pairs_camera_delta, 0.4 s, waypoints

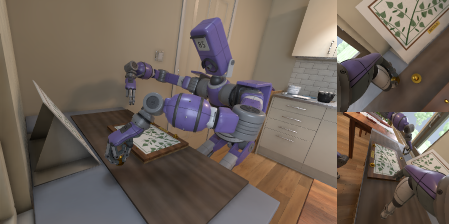R -229 -73 999, -11 95 30, 20 31 -93, 96, tips 15 -11 123, 24 105 124, 6 105 125, -10 40 66. L -165 160 539, -12 95 29, 88 -4 48, 9, tips 14 -34 124, 24 -57 125, 6 -57 124, -10 -41 57. Base. Camera 383, 11 -95 -30

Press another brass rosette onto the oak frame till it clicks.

R: thumb thumb_x=+0 thumb_y=+0 thumb_z=+0 index index_x=+0 index_y=+1 index_z=-1 middle middle_x=+0 middle_y=+0 middle_z=+0 ring ring_x=+0 ring_y=+0 ring_z=-1 | L: position x=+21 y=-45 z=+38 rotation rx=-0.1 ry=+0.9 rz=+0.2 grip=-9 thumb thumb_x=+2 thumb_y=-12 thumb_z=-4 index index_x=-2 index_y=+9 index_z=-3 middle middle_x=+0 middle_y=+2 middle_z=-1 ring ring_x=+0 ring_y=+0 ring_z=+0 | base forward=-1 left=+0 turn_left=+0.0
